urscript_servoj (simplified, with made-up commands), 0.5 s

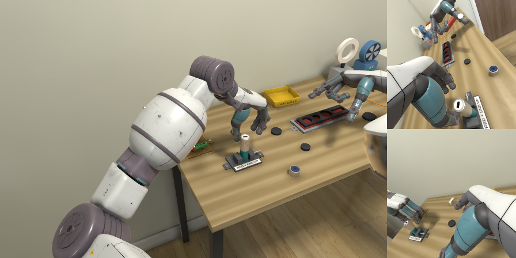R joints 19 66 32 119 107 -57 33, 603 -381 142, 1 82 -57, 100 -2 0, 85, tips 21 -14 152, 21 129 153, 8 54 93. L joints 105 21 -58 104 81 -81 -10, 673 -132 97, 1 0 -100, -10 100 0, 52, tips 17 -18 153, 34 -91 154, 9 -91 154. Torso joints 270. Base. Camera 152 292 643, 71 -33 -62, -46 -88 -6
right: servoj([0.3394, 1.1440, 0.5518, 2.0844, 1.8708, -0.9955, 0.5794])
right: rq_move(72)
right: set_thumb([0.021, -0.014, 0.152])
right: set_index([0.021, 0.129, 0.153])
right: set_middle([0.008, 0.054, 0.093])
left: servoj([1.8323, 0.3686, -1.0065, 1.8128, 1.4110, -1.4052, -0.1819])
left: rq_move(144)
left: set_thumb([0.017, -0.018, 0.153])
left: set_index([0.034, -0.091, 0.154])
left: set_middle([0.009, -0.091, 0.154])
set_torso([0.270])
set_base([0.000, 0.000, 0.0000])

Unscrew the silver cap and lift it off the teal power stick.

right: servoj([0.3397, 1.1436, 0.5516, 2.0828, 1.8720, -0.9963, 0.5775])
left: servoj([1.8263, 0.3370, -0.9901, 1.7598, 1.6176, -1.5039, -0.5406])
left: rq_move(175)
left: set_thumb([0.026, -0.026, 0.153])
left: set_index([0.033, -0.090, 0.154])
left: set_middle([0.009, -0.090, 0.154])
set_base([0.000, 0.000, -0.0002])
